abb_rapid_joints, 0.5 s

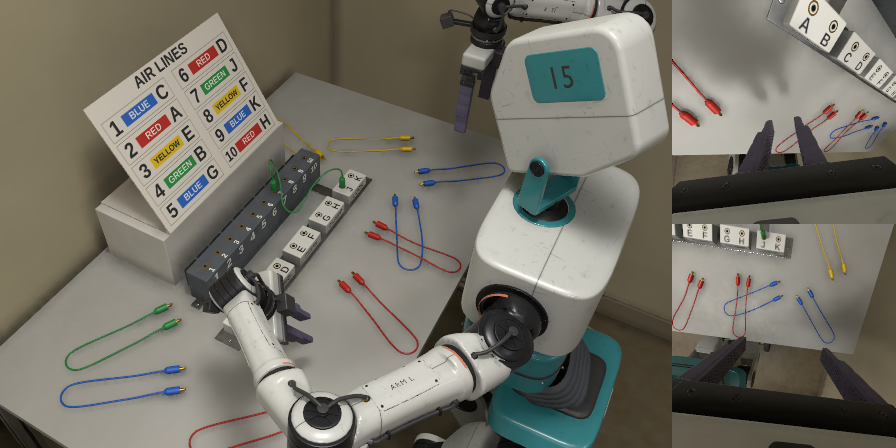R joints -4 122 37 114 -46 102 -139, 306 -316 304, 0 0 -100, 0 -100 0, 128. L joints 109 64 -113 101 -52 77 -118, 402 234 101, -19 -48 -86, 58 -76 30, 35. Torso joints 309. Base. Camera -19 857 1173, 34 -60 -72, -87 -50 1
T_ROB_R: MoveAbsJ [-3.6,122.3,37.5,114.2,-46.4,101.7,-138.9], vmax, fine, tool0;
T_ROB_R: g_MoveTo 128.0;
T_ROB_L: MoveAbsJ [109.2,64.2,-113.0,101.1,-51.8,77.4,-117.6], vmax, fine, tool0;
T_ROB_L: g_MoveTo 35.5;
Set_torso [309.0];
Set_base [0.0,0.0,0.0];

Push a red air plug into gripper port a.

T_ROB_R: MoveAbsJ [-3.6,122.3,37.4,114.2,-46.4,101.7,-138.9], vmax, fine, tool0;
T_ROB_L: MoveAbsJ [98.6,59.9,-119.3,70.2,-39.5,102.7,-130.3], vmax, fine, tool0;
